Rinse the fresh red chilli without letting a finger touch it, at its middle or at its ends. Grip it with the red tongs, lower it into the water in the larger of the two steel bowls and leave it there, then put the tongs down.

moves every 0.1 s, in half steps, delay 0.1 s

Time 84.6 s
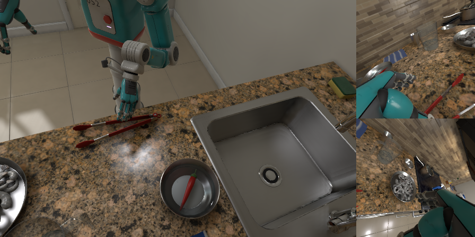C555 R427580351500600500460500409063t510492581i514569582m503570583r492570580l481569568e394551403 L474626343453587484468500595064t510508581i514430582m503430583r491429580l482432568e507626405

hold
hold
hold
hold
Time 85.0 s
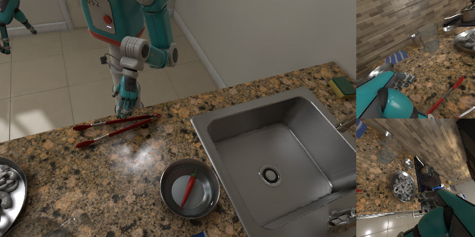C555 R427580351500600500460500409063t510492581i514569582m503570583r492570580l481569568e394551403 L474624343453587484467500594064t510508581i514430582m503430583r491429580l482432568e506626404

hold
hold
hold
hold
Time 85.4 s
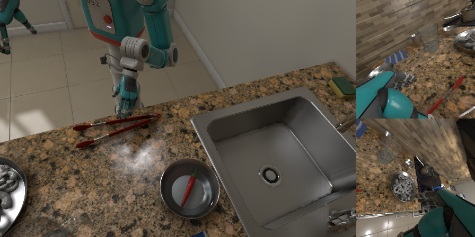C555 R427580351500600500460500409063t510492581i514569582m503570583r492570580l481569568e394551403 L474624343453587484467500594064t510508581i514430582m503430583r491429580l482432568e506626404

hold
hold
hold
hold
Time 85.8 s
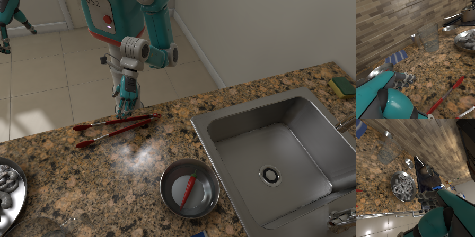C555 R427580351500600500460500409063t510492581i514569582m503570583r492570580l481569568e394551403 L474624343453587484467500594064t510508581i514430582m503430583r491429580l482432568e506626404

hold
hold
hold
